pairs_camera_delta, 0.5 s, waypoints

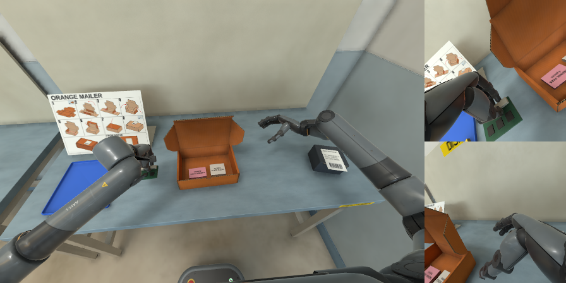R 240 -44 692, -79 48 39, -19 -80 57, 83, tips 17 -3 124, 28 96 125, 6 97 125, -17 96 121. L -249 94 613, 0 72 70, 11 69 -71, 9, tips 16 -32 124, 24 -58 124, 6 -57 125, -13 -56 121. Base. Camera 1495, 0 -68 -73

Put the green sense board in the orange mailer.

R: position x=+0 y=+0 z=+0 grip=-1 thumb thumb_x=+0 thumb_y=+0 thumb_z=+0 index index_x=+0 index_y=+0 index_z=+0 middle middle_x=+0 middle_y=+0 middle_z=+0 ring ring_x=+0 ring_y=+0 ring_z=+0 | L: position x=+124 y=-3 z=-4 rotation rx=+0.0 ry=+0.4 rz=-0.3 grip=-9 thumb thumb_x=+1 thumb_y=-12 thumb_z=-3 index index_x=-1 index_y=+6 index_z=-2 middle middle_x=+0 middle_y=+4 middle_z=-2 ring ring_x=+0 ring_y=+1 ring_z=+0 | base forward=+0 left=+0 turn_left=+0.0
